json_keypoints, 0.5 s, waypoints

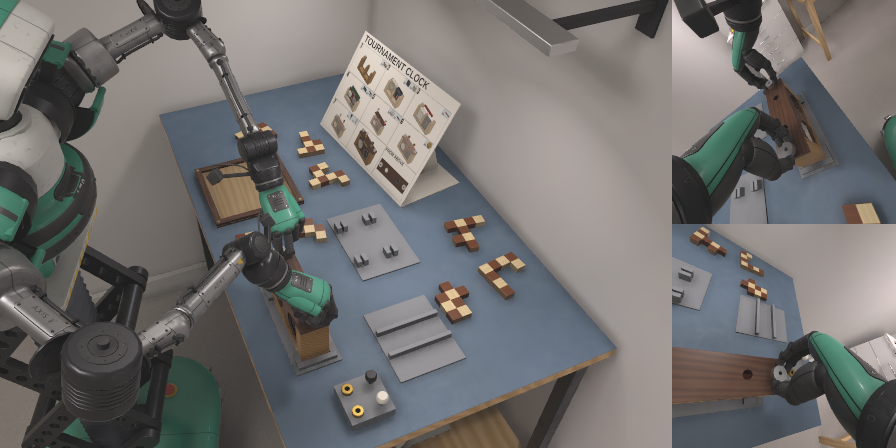R 513 -131 137, 1 0 -100, 99 -12 0, 17, tips 16 28 124, 24 62 125, 6 59 125, -10 43 55, -22 42 50. L 447 51 139, 1 1 -100, -42 91 1, 18, tips 14 -30 124, 24 -62 126, 7 -63 125, -11 -43 56, -22 -42 51. Base. Camera 520 -858 1096, 4 71 -70, 100 -5 0
{"right": {"points": [512.5, -131.0, 257.2, 494.6, -128.6, 137.2, 531.7, -133.0, 137.3], "thumb": [15.8, 28.0, 124.2], "index": [23.8, 61.6, 125.3], "middle": [6.2, 59.2, 124.9], "ring": [-10.2, 42.8, 55.3], "little": [-22.2, 42.2, 50.4]}, "left": {"points": [446.2, 49.6, 259.0, 439.0, 68.0, 139.1, 454.7, 33.9, 138.8], "thumb": [13.8, -29.9, 124.0], "index": [23.8, -61.9, 126.2], "middle": [6.6, -62.8, 125.1], "ring": [-10.5, -42.7, 55.8], "little": [-22.1, -42.1, 50.7]}, "base": [0.0, 0.0, 0.000]}

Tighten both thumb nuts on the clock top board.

{"right": {"points": [512.3, -130.6, 256.8, 504.2, -123.7, 136.8, 521.1, -137.6, 136.9], "thumb": [16.8, 40.6, 120.1], "index": [22.7, 53.1, 122.3], "middle": [5.8, 53.8, 122.8], "ring": [-10.5, 42.6, 55.4], "little": [-21.6, 41.7, 50.9]}, "left": {"points": [446.4, 49.8, 258.1, 448.2, 62.4, 138.2, 444.8, 40.2, 138.0], "thumb": [17.1, -46.3, 119.3], "index": [21.7, -49.6, 122.3], "middle": [6.2, -55.2, 122.3], "ring": [-10.3, -42.6, 55.9], "little": [-21.7, -42.0, 50.7]}, "base": [0.1, 0.0, 0.000]}
